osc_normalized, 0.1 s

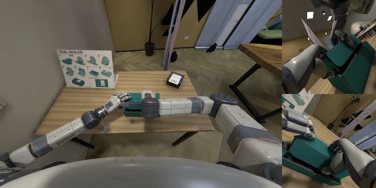R 457 -21 898, 21 1 -98, 98 -2 21, 71, tips 14 1 124, 21 86 125, 4 87 125, -12 83 122, -27 83 109. L 455 91 896, 56 -58 -60, -35 49 -80, 59, tips 14 -11 124, 21 -86 125, 4 -84 125, -13 -80 122, -28 -82 109. Base. Head 0 52. Camera 124 0 1399, 62 0 -79, 0 -100 0

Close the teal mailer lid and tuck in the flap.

[-0.012, -0.002, -0.016, 0.000, 0.000, 0.000, -0.19, 0.000, 0.000, 0.000, 0.000, 0.000, 0.000, 0.000, 0.000, 0.000, 0.000, 0.000, 0.000, 0.000, 0.000, 0.000, 0.000, 0.000, 0.000, 0.000, 0.000, 0.000, -0.30, -0.001, 0.021, 0.000, 0.000, -0.012, 0.000, 0.000, -0.014, 0.000, 0.000, -0.026, 0.001, -0.003, -0.023, -0.002, 0.000, 0.000, 0.000, 0.000, 0.000]
